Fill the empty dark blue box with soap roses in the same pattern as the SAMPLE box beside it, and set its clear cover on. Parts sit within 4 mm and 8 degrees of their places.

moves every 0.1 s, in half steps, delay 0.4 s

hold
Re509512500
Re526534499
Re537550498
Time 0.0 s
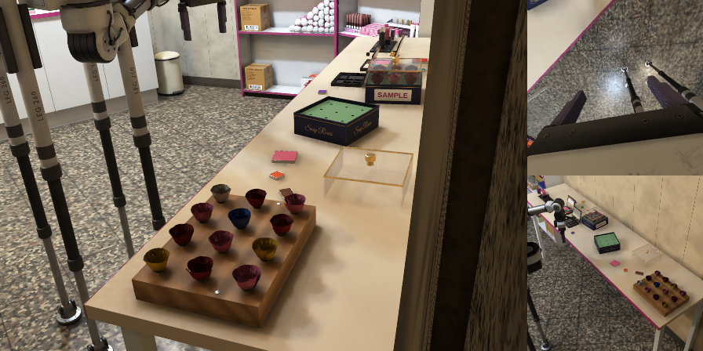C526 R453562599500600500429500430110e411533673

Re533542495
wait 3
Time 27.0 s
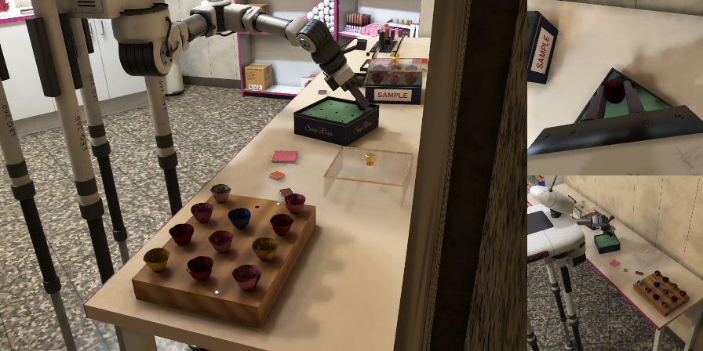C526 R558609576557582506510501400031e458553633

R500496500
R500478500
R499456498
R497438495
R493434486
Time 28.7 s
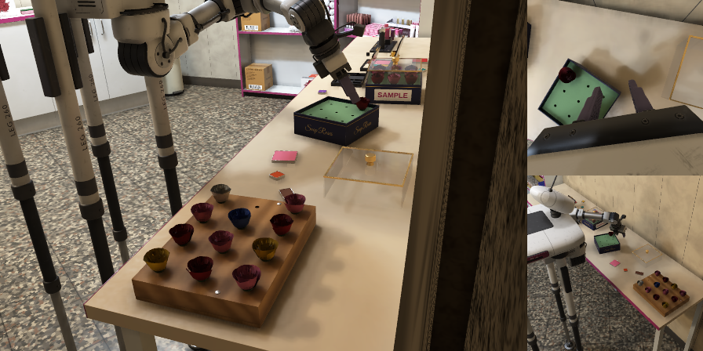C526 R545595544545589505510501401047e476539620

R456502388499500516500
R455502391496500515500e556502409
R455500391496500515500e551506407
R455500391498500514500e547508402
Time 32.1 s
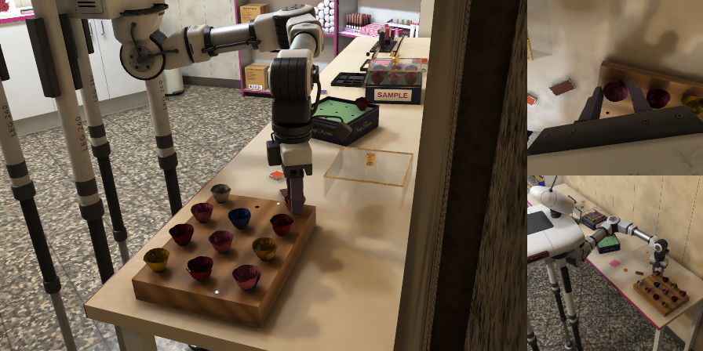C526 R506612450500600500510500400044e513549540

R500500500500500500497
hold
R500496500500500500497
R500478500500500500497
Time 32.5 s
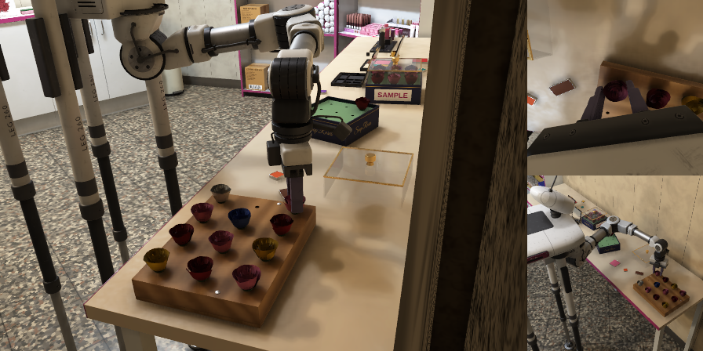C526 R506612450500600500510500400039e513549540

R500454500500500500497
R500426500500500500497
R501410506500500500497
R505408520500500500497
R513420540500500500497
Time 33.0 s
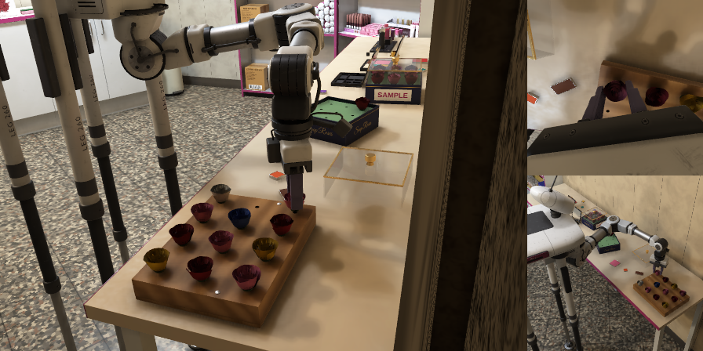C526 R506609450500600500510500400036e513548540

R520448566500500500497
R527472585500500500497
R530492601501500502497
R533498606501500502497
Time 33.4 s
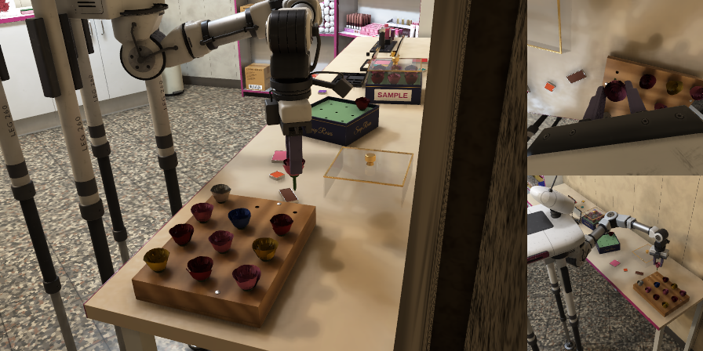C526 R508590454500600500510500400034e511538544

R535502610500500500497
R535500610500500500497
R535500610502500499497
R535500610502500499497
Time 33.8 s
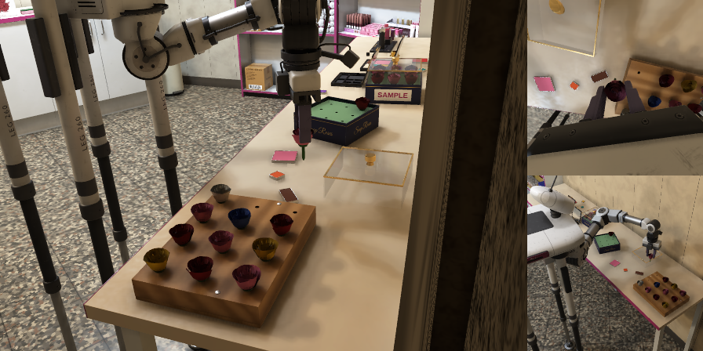C526 R513587470500600500510500400033e511537557

R533500611502500499497
R533500611501500502497
R535500610501500502497
R535500610500500500497
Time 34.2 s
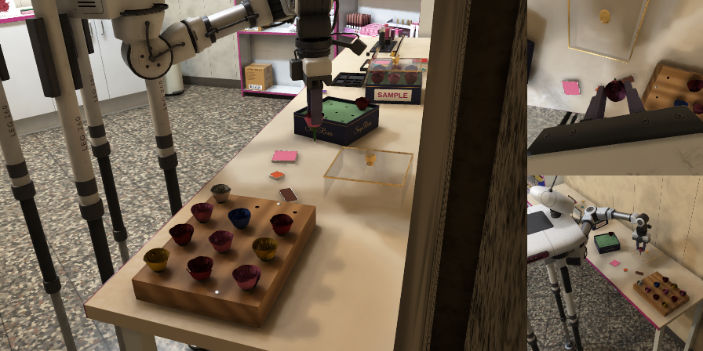C526 R519587492500600500510500400033e507539579

R533502611502500499497
R533500611502500499497e442484565
R535500610500500500497e437478563
R535500610500500500497
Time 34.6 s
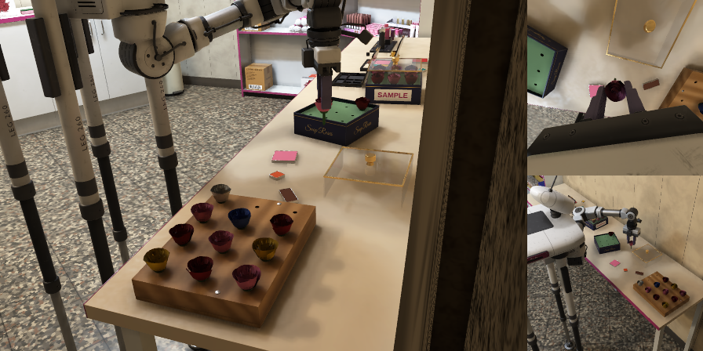C526 R527587518500600499510499400032e496542601

R533500611500500500497
R533500611502500499497
R533500611502500499497
R534500608500500500497
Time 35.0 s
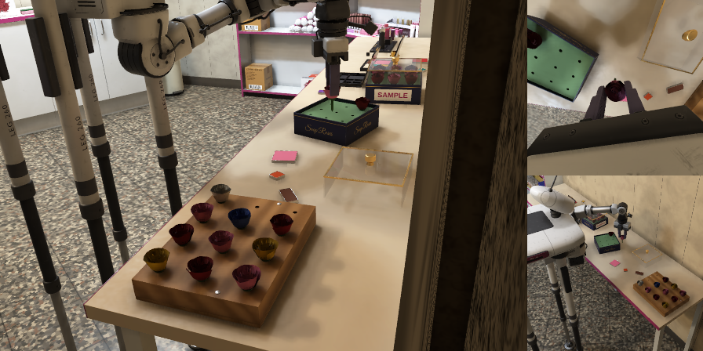C526 R534587540500600499510499400032e484541614

R533500606500500500497
R531500603500500500497
R527502589502500499497
R522506569502500499497
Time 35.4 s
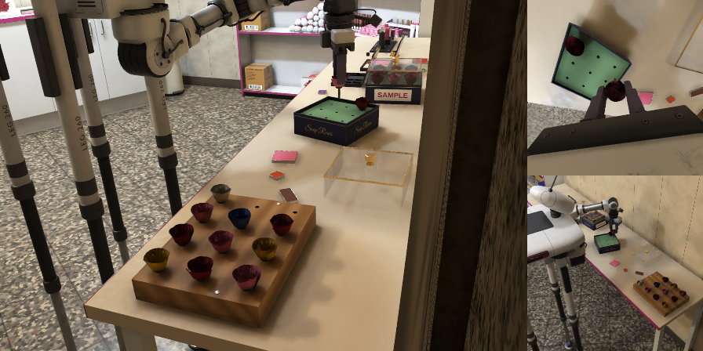C526 R540587560500600500509500400032e477543621

R514516544502500499497
R507524523500500500497
R503518510500498500497
R502508504500498500497
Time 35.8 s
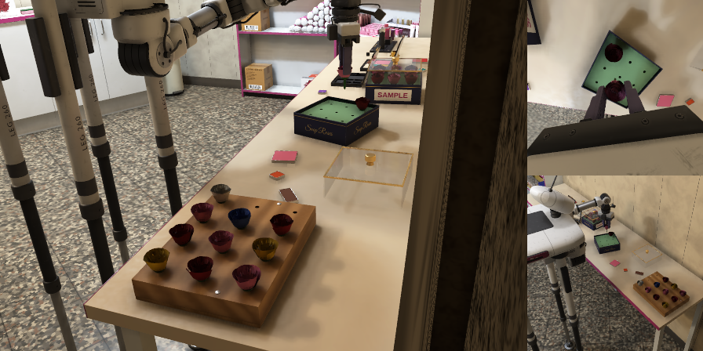C526 R546587579500600500509500400032e471545626

R500500500502500499497
R499500498500500500497
R500500500500500500497
R500500500500500500497
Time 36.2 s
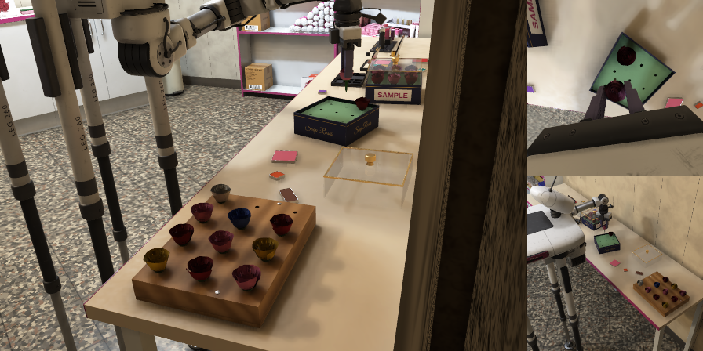C526 R547591584500600500510500400032e469547627

R500510500500500500497
R503530501500500500497
R504548503500500500497
R503556501500500500497
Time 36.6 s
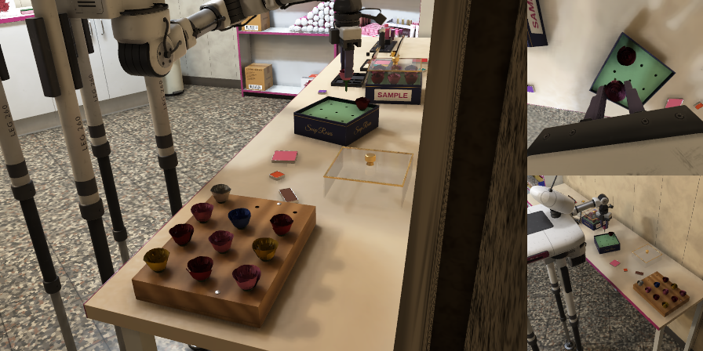C526 R547591584500600500510500400032e469547627

R502552499500500500497
R500548500500500500497
R500540500500500500497
R498536501500500500497
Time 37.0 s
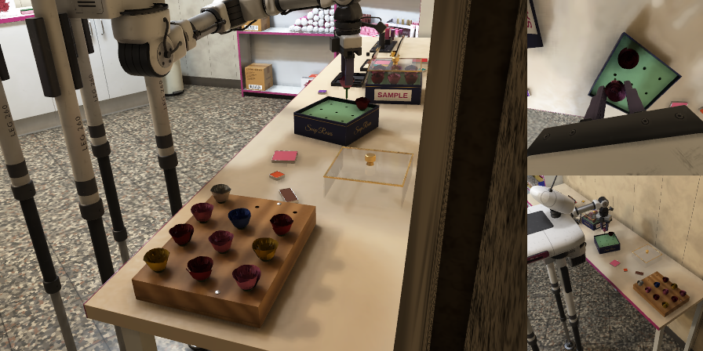C526 R548599584500600500510500400032e469551628

R500526500500500500516
hold
hold
hold
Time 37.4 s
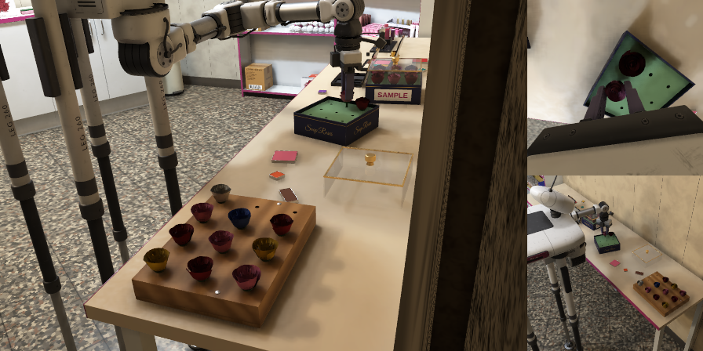C526 R548607584500600500510500400032e469556628

hold
hold
hold
hold
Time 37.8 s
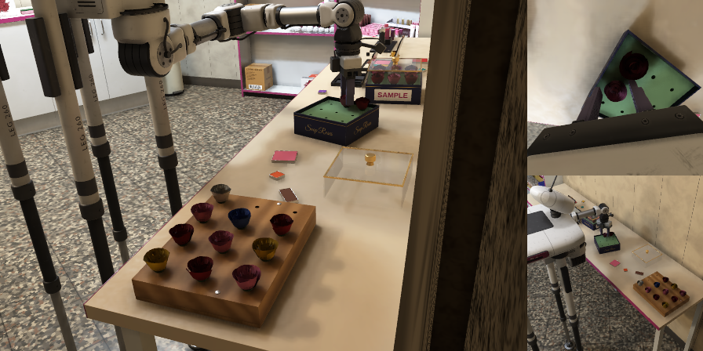C526 R548609584500600500510500400048e469556628

R500478500
R499456498
R496442487
R491444471
R485462450
R478482431
R471496412
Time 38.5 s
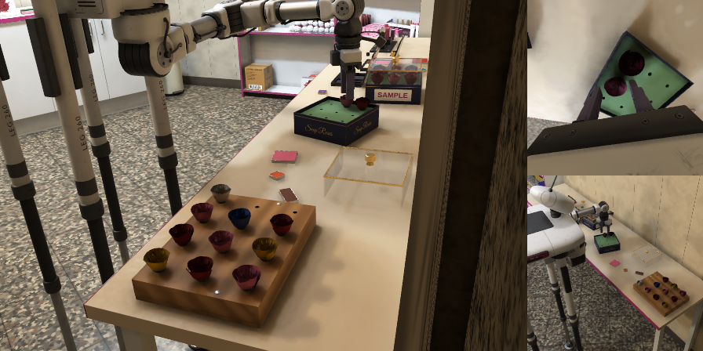C526 R548603584500600500510500400048e469554628

R469500397
R465500390
R464500388
R465500390
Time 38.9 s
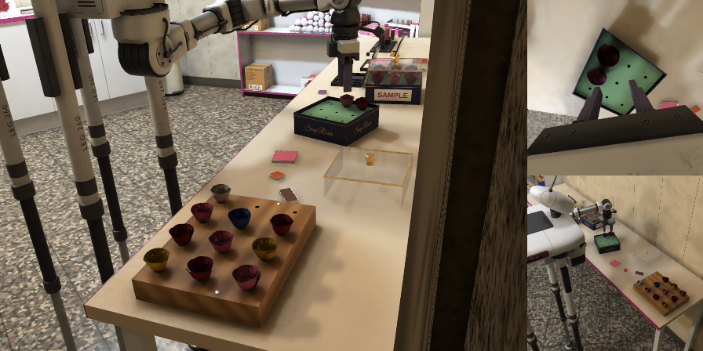C526 R543597570500600500510500400048e473549625

R465500390
R465500390
R464500388
R464500388
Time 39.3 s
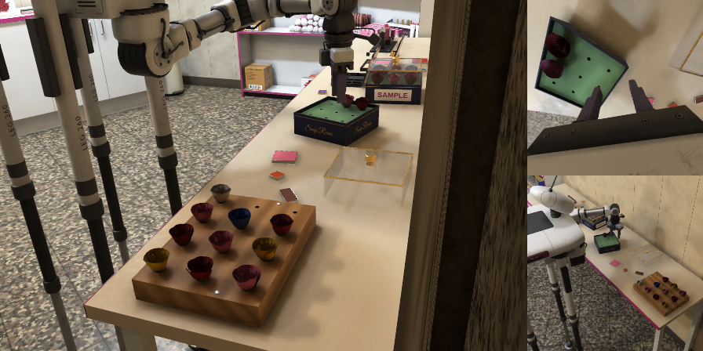C526 R537597551500600500510500400048e479548621

R465500390
R465500390
R465500390
R464500388
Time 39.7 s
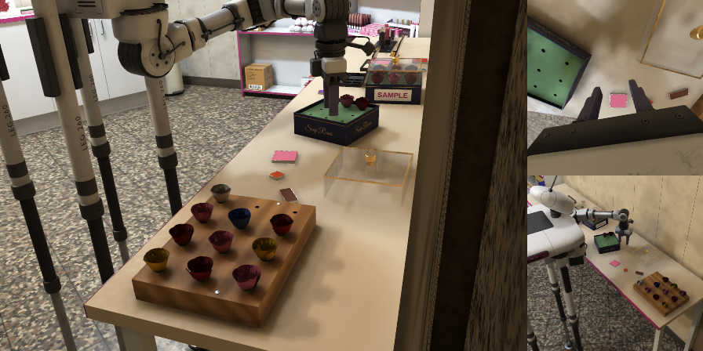C526 R529597525500600500510500401048e492545607

R465500390
R465500390
R465500390
R464500388
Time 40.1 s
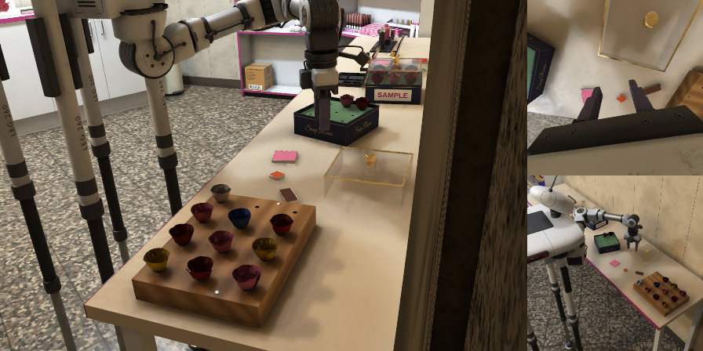C526 R523597506500600500510500401048e500543596

R465500390
R465498390
R465498390
R463500389
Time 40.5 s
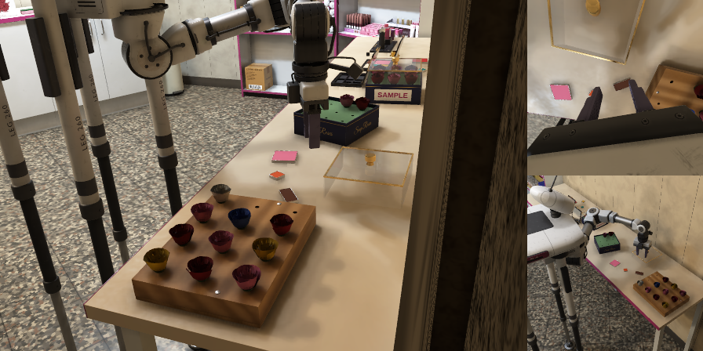C526 R515597481500600500510500401048e510541571

R464500391
R465500395
R468502400
R473510415
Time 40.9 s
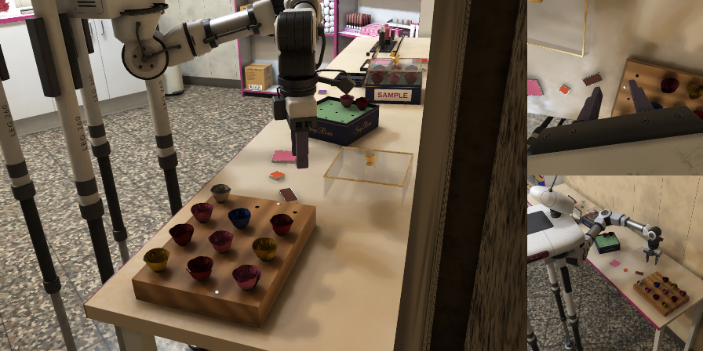C526 R509597461500600500510500401048e512540554

R479518433
R487528460
R493532481
R499522494
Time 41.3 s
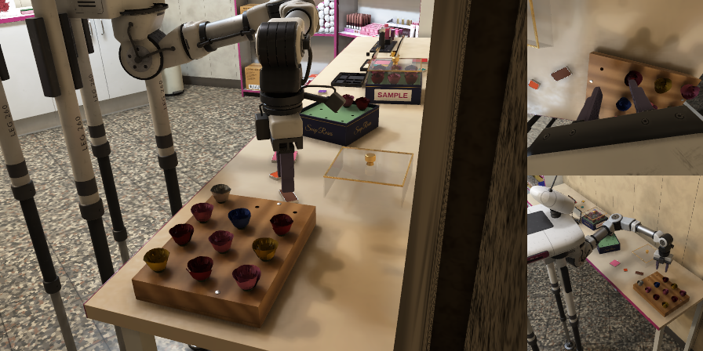C526 R501597438500600500510500400048e510541528

R500510500
R500502500501500502500
hold
hold
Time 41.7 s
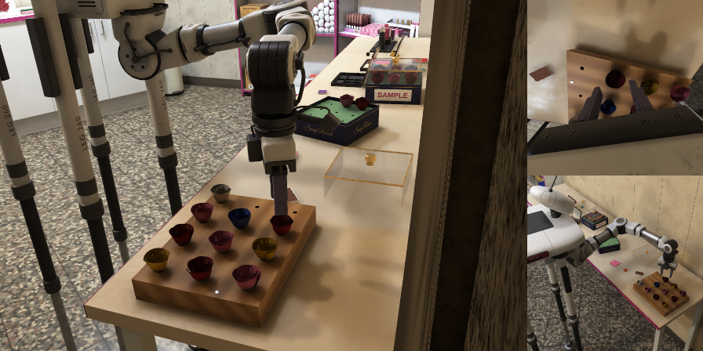C526 R500603433500600500510500400048e509544522

R503520501
R503538501
R503546501
R500538500
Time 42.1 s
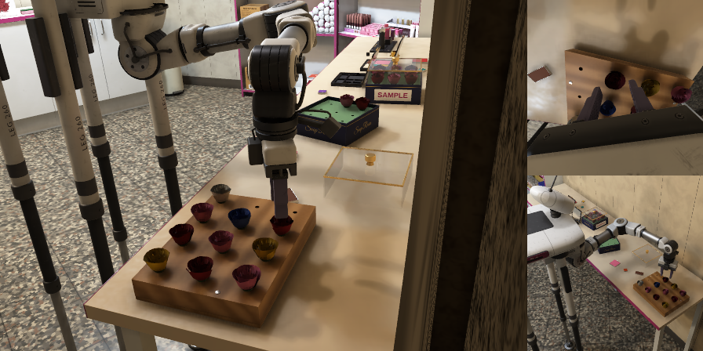C526 R500603432500600500510500400048e509544522

R500524500
hold
hold
R500498500499500498497
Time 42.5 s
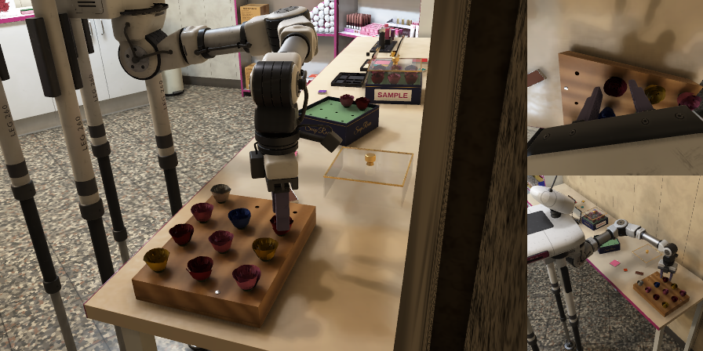C526 R500611433499600500510500400048e509548522

hold
R500500500500500500500
hold
hold
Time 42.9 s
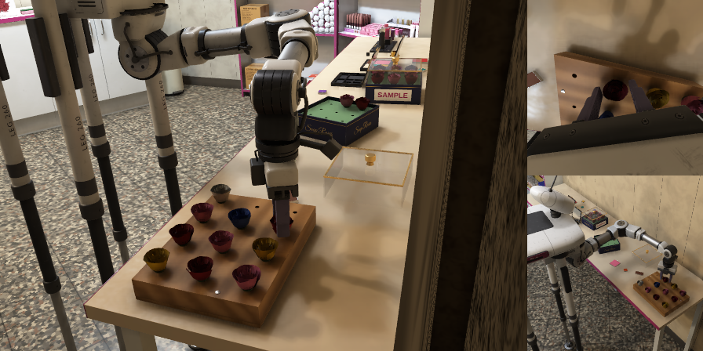C526 R500612433500600500510500400048e509548522

R500500500500500500497
hold
R500500500500500500497
hold
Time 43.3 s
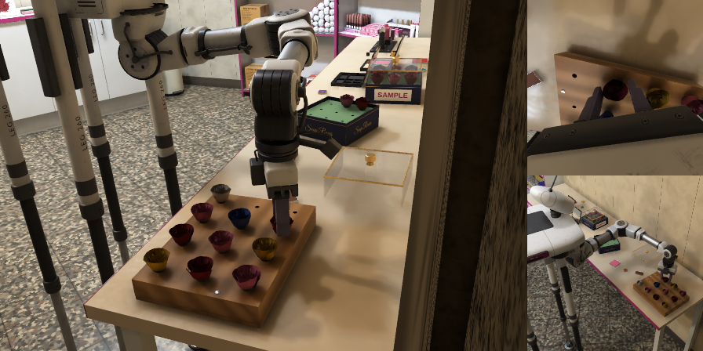C526 R500612433500600500510500400045e509548522

R500500500500500500497
hold
R500500500500500500497
R500500500500500500497
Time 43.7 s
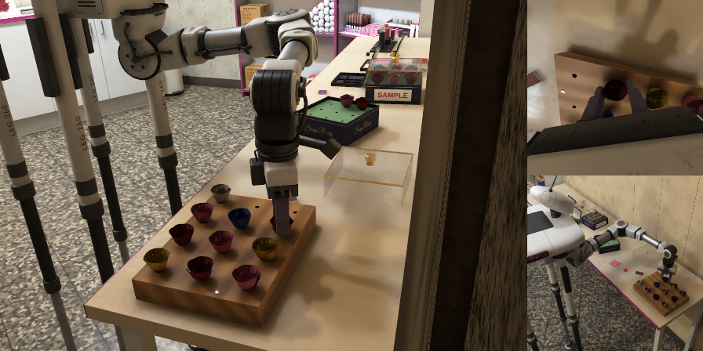C526 R500612433500600500510500400038e509548522

R500500500500500500497
R500500500500500500497
R500500500500500500497
R500496500500500500497
R500478500500500500497
R500454500500500500497
R501426502500500500497
R501412506500500500497
R504410522500500500497
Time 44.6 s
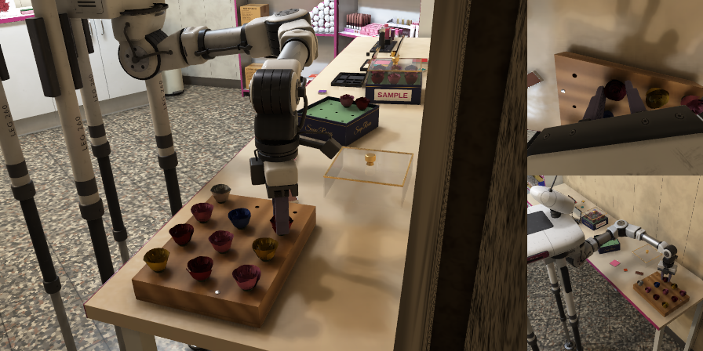C526 R500612433500600500510500400035e509548522

R509422542500500500497
R517448567500500500497
R522472587500500500497
R526492601500500500497
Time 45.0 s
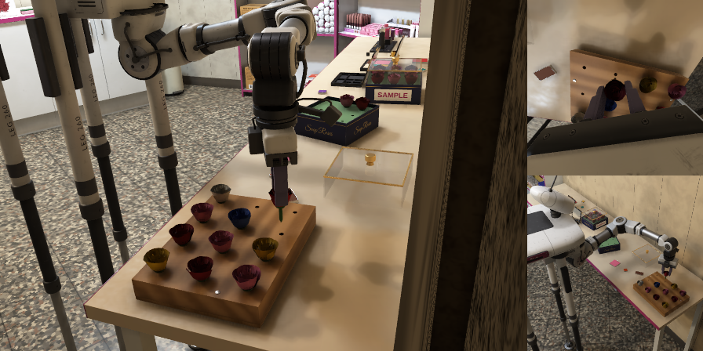C526 R500597433500600500510500400033e508542523

R528498609500500500497
R528500611501500502497
R527500613503500501497
R527500613502500499497
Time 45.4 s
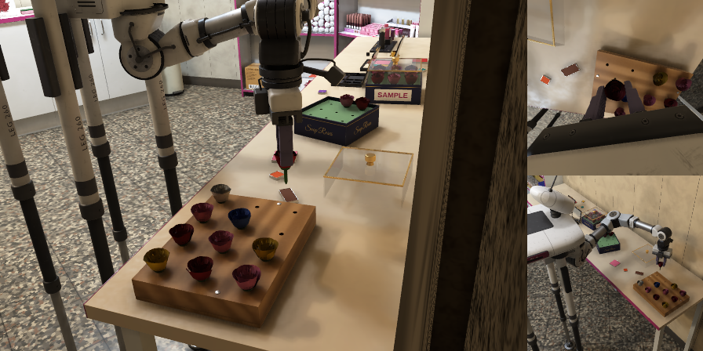C526 R504587451500600499510499400033e510536540

R527502613500500500497
R527500611500500500497
R527500611503500501497
R527500611503500501497
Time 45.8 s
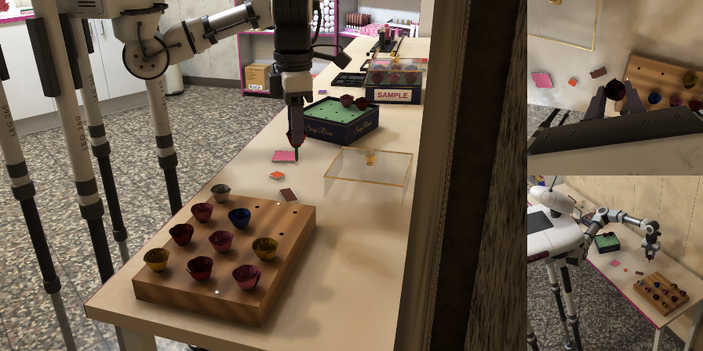C526 R510587473500600500510500400033e510536563

R527502613501500502497
R527500613500500500497
R529500612500500500497
R527500611502500499497
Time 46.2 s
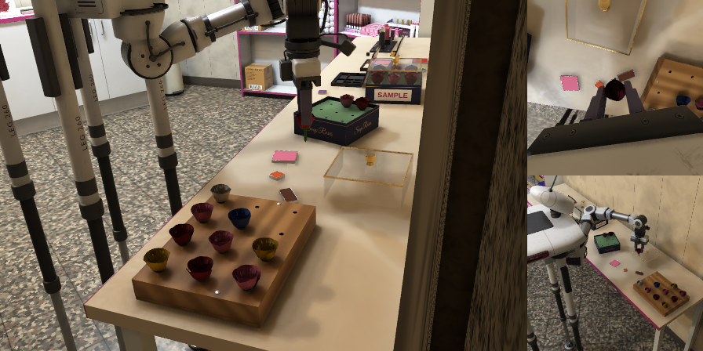C526 R514587493500600500510500400032e506538580

R527500611502500499497e438502578
R527500611502500499497e431486573
R527500613500500500497e430490567
R527500613501500502497
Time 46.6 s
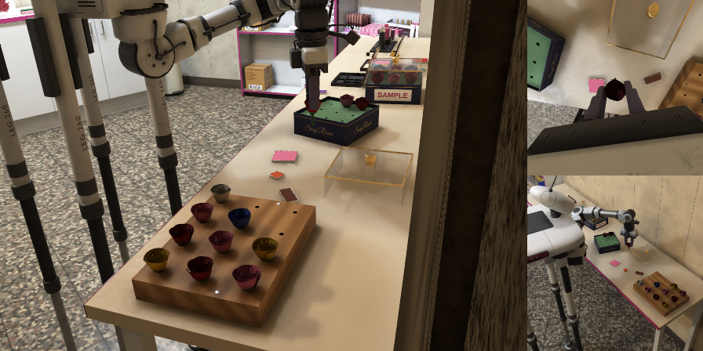C526 R520587516500600499510499400032e497541600

R527500613501500502497
R527500611502500499497
R527500611502500499497e435484540
R527500611500500500497e436476533
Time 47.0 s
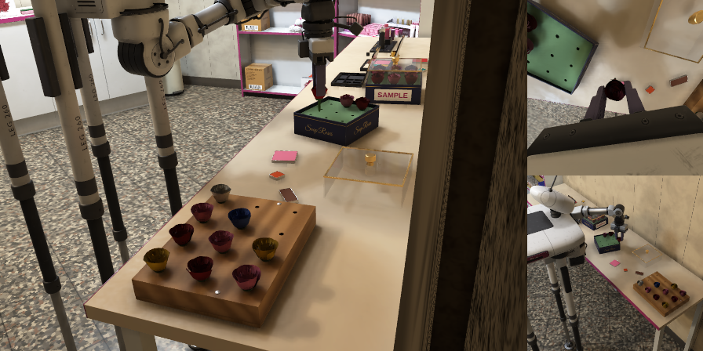C526 R525587539500600499510499400032e483541615

R527498611500500500497
R526500610500500500497
R524500606502500499497
R521502590502500499497
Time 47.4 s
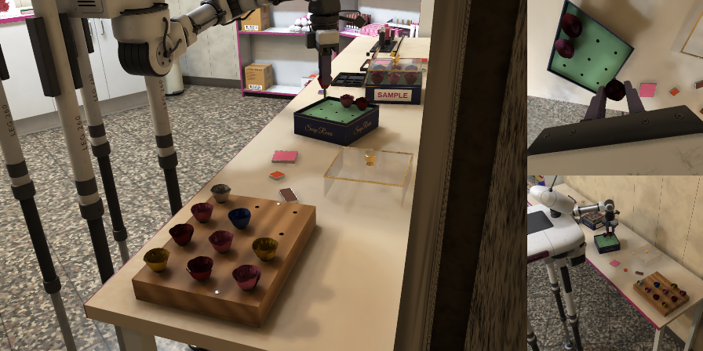C526 R531587562500600500509500400032e471543625

R516506570502500499497
R513516545500500500497
R506524526500500500497
R503518510500500500497
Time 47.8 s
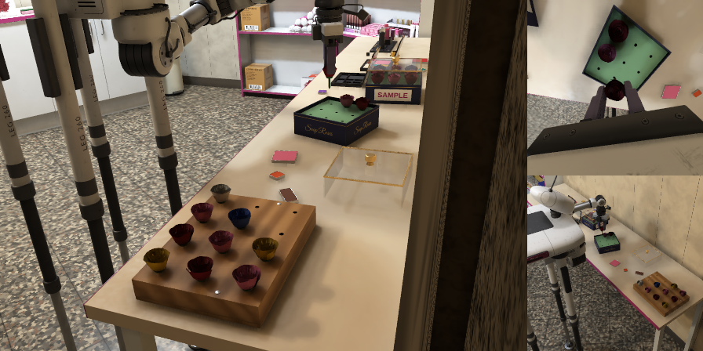C526 R536587584500600500509500400032e461542630

R501508502502500499497
R502502499502500499497
R500500500500500500497
R500502500500498500497
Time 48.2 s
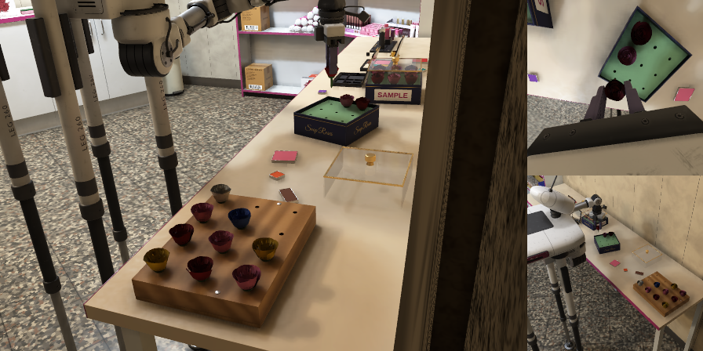C526 R538590592500600500509500400032e458545632

R500520500500498500497
R499540498
R500554500500500500497
R500554500500500500497
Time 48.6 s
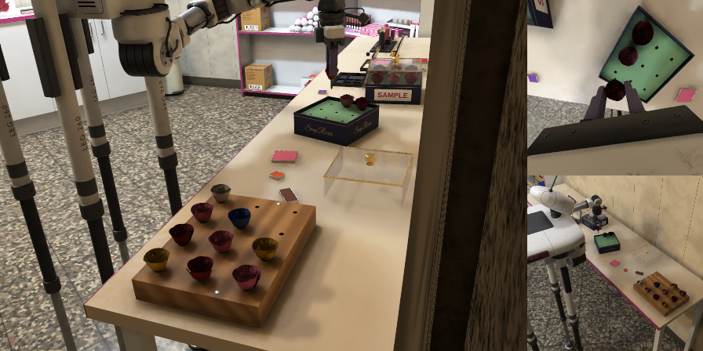C526 R538591592500600500510500400032e458545632

R500550500500500500497
R500542500500500500497
R501536502
R500530500500500500516
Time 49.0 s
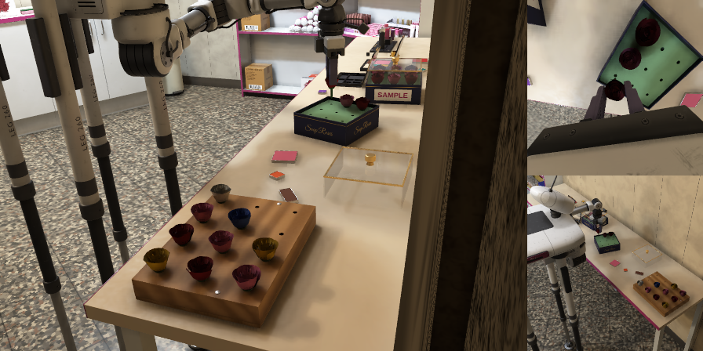C526 R538599592500600500510500401032e458549633

R500520500
R500508500
hold
hold
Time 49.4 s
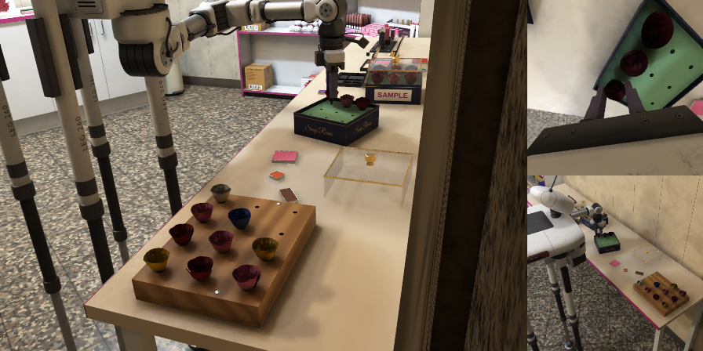C526 R538608592500600500510500400032e458554633

hold
hold
hold
R500478500
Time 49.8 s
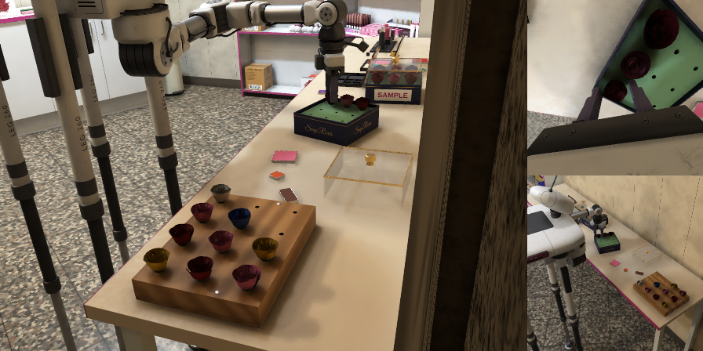C526 R538609592500600500510500400048e458554633

R499454498
R493440486
R484444472
R474464450
R465484430
R458498412
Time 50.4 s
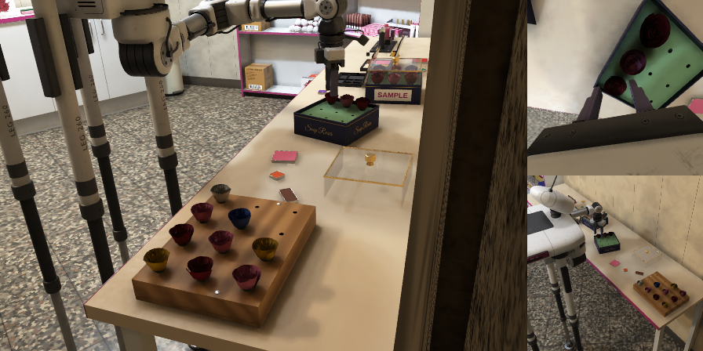C526 R538603592500600500510500401048e458552633

R453500401
R448500396
R447500394
R449500394
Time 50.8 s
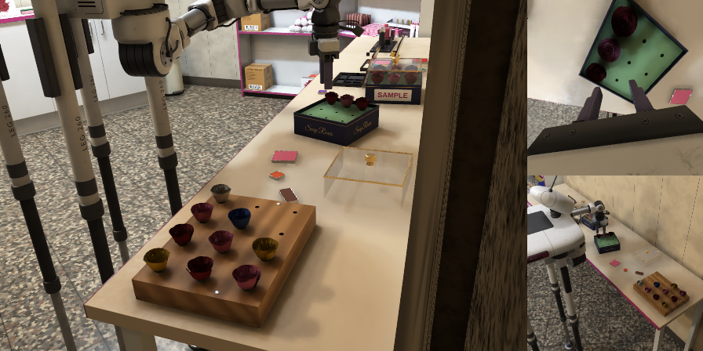C526 R531597578500600500510500401048e459547632

R449500394
R447500394
R447500393
R448500392
